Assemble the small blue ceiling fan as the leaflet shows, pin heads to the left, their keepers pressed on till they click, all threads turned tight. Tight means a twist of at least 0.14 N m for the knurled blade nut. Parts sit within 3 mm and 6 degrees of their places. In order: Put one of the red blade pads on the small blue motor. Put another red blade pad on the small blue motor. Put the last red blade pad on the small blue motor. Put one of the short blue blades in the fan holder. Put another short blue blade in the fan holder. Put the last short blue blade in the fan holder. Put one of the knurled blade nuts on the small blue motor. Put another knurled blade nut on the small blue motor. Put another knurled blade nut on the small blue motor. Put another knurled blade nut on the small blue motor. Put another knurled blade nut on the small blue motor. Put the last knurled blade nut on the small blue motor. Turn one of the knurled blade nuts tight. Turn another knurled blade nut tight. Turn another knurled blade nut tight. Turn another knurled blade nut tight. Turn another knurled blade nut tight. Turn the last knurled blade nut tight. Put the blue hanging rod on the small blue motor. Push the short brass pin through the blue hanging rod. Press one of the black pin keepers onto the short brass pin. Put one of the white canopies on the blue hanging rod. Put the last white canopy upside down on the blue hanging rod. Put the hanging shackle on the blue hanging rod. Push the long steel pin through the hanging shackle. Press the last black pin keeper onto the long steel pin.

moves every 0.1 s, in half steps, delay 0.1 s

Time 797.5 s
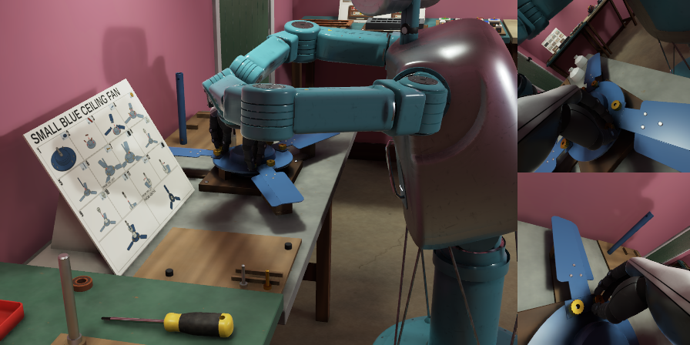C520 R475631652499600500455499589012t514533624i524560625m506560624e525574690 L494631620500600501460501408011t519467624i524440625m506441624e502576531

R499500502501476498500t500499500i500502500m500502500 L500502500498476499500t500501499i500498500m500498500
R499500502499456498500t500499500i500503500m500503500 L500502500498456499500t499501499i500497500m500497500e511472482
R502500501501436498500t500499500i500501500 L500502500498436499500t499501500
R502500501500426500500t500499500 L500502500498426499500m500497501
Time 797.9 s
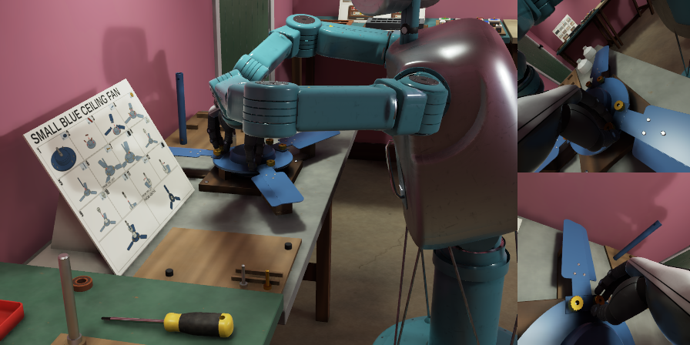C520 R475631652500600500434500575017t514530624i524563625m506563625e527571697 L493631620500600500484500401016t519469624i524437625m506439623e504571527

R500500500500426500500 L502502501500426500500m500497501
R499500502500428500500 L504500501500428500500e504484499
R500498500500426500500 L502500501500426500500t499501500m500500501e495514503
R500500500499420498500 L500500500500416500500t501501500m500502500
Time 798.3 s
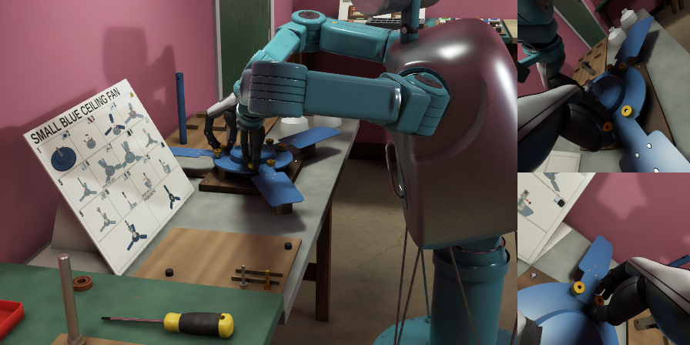C520 R475631652500600501405499530019t514530624i524562625m506564625e533571711 L494632620500600499537499407019t516470624i524436625m506436624e505567527

R500500500499412498500 L501498502500408500500t503501500
R501500502498410499500e532510552 L503498505502408501500t505501500
R499500502498412499500 L499500502502410501500
R498500501498414499500i500501500 L498500499500412500500
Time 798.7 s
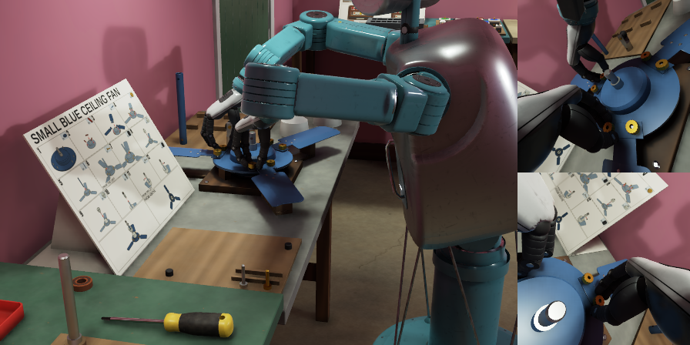C520 R475631652500600501409501459019t514530624i524562625m506564625e539574721 L494631620500600501589500455019t519470624i524436625m506438624e501568538

R498500501498416499500t501499500 L500500500498414499500t499500500m500499500e483492589
R499500502498416499500i500502501 L500500500498414499500t497500500i500499500m500498501
R498498499500412500500m500501501e486556484 L501500498498412499500e494490592
R498500499500406500500e472566464 L502502499496406499500e508462595
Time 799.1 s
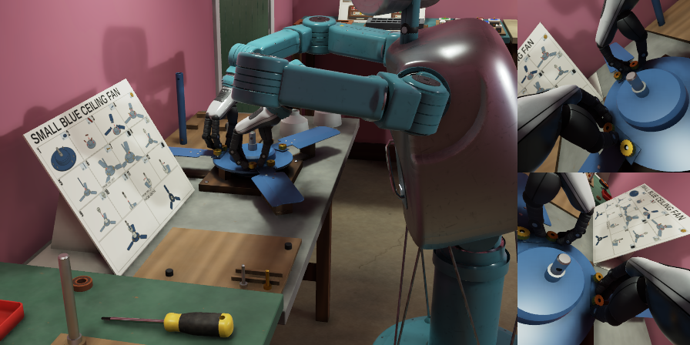C520 R475631652500600500443501418020t514529624i524564625m506564625e538582721 L494631620500600501600500509019t517470624i524436625m506437625e498566556

R500502500500400500500 L500500500498400499500e516456595
R502502501500396500500 L500500500498396499500e517472583
R503502497500412500500 L501500498498414499500e516482564
R502502494500452500500 L500500500498454499500
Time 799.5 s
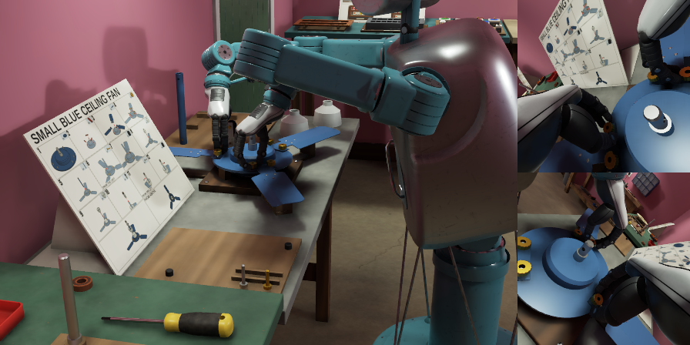C520 R475631652500600499511499401019t515529624i524565626m506562625e530587706 L494631620500600500569500573020t516470624i524435625m506436625e501559573

Rm501504501 L502498501500486500500
hold
R500502500m501505501
Rt501505500i500494500m500497501 L498500499500502500500
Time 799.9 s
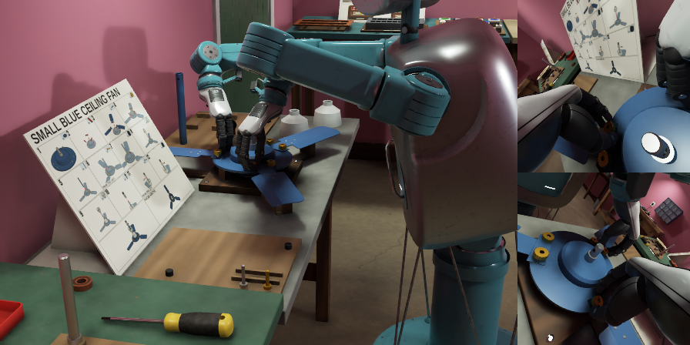C520 R475631652500600499524499403020t515529624i524565626m507563625e529587704 L494631620500600500559500581020t516470624i524435625m506436625e501559574

R500502500502502501500 L500500500500504500500
R500502500502506501500t501500500m500495500 L500500500500506500500
R500502500502508501500t501506498i499498498m500499498 L500500500500508500500
R500502500500512500500t501513496i499496498m499497497 L500500500500512500500
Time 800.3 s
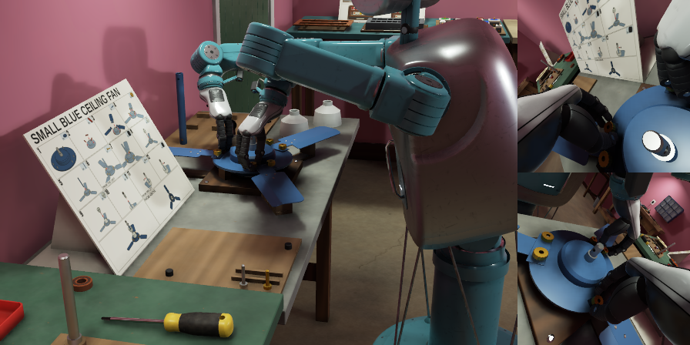C520 R475631652500600500521500402015t515530625i524560626m507560626e530587705 L494631620500600500561500579020t516470624i524435625m506436625e501559573

R500500500500520500500t502519494i498493497m499494497 L500500500500520500500
R500500500500540500500t503525491i498489496m499491496 L500500500500540500500
R498500499500574500500t504525490i498488496m499490495 L500500500500572500500e499482456
R498500499500596500500t504526490i498488496m499489495 L500500500500594500500
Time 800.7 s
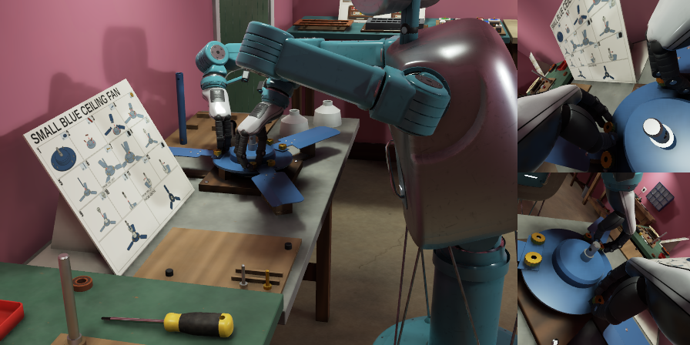C520 R475631652500600500497500400011t514533624i523559625m506560624e534588714 L494631620500600500578500562020t516470624i524435625m506436625e501557568

R500500500500596500500t504525490 L500500500500596500500
R499500498498592499500t504523491m500491496e527460538 L501500498500590500500e501492418
R499500498498588499500t504522492i498489496m500492497 L499500498500588500500
R498500499498586499500t504520492i498490496m500493497e505478505 L500500500500586500500e509504411
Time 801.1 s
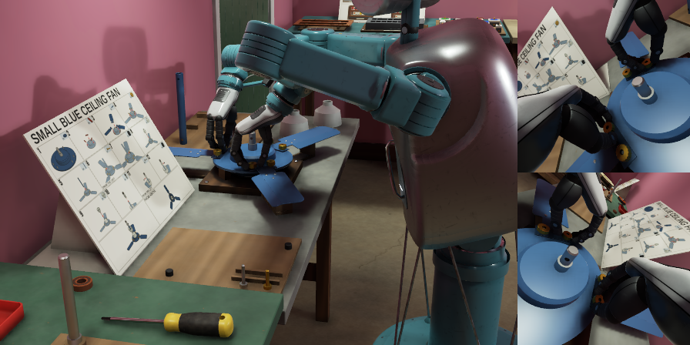C520 R475631652500600501434501425009t514534624i524558625m505558624e540580723 L494631620500600499600500498020t516470624i524435625m506436625e502555552

R498500499500590500500t504518493i498492496 L500502500501588498500
R498500499500598500500t505517494i498493497m500494497 L500500500501596498500e518510408
R498500499500598500500t505515495 L499500498501594498500
R498498501499588502500t506516495i498493498e480496474 L498500499502584499500e522494450
